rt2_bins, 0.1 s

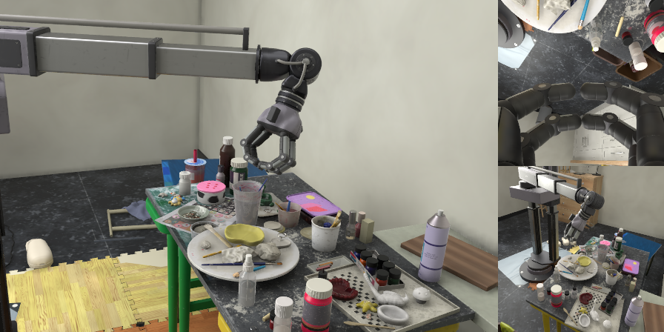R 509 702 289, 20 -47 -86, 86 51 -8, 4, tips 18 -12 128, 18 7 127, -18 8 127, -18 -8 127. Camera 1554 209 731, -86 38 -35, 39 92 5

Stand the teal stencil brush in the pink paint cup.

0 128 127 120 129 128 128 231 128 128 128 128 128 128 128 128 128 128 128 128
